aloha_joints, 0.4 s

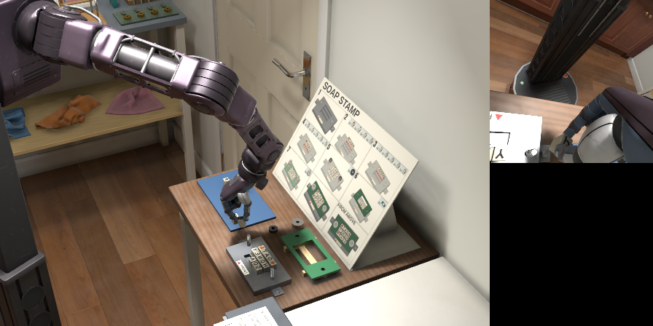R joints 65 68 -120 77 -58 51 47, 301 -404 87, 9 -20 -98, -52 83 -21, 3, tips 13 29 105, 13 50 106, 6 38 53, -9 36 47, -18 35 43. Torso joints 914. Base. Camera -658 -1270 1140, 61 54 -57, 65 -76 -3
[1.130, 1.185, -2.097, 1.335, -1.013, 0.888, 0.821, 0.04, 0.013, 0.029, 0.105, 0.013, 0.050, 0.106, 0.006, 0.038, 0.053, -0.009, 0.036, 0.047, -0.018, 0.035, 0.043, 0.914, 0.000, 0.000, 0.000]

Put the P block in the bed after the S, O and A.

[1.109, 1.134, -2.179, 1.281, -1.272, 0.987, 0.567, 0.00, 0.014, 0.042, 0.101, 0.015, 0.038, 0.101, 0.006, 0.038, 0.053, -0.009, 0.035, 0.048, -0.018, 0.035, 0.043, 0.914, 0.000, 0.000, 0.000]
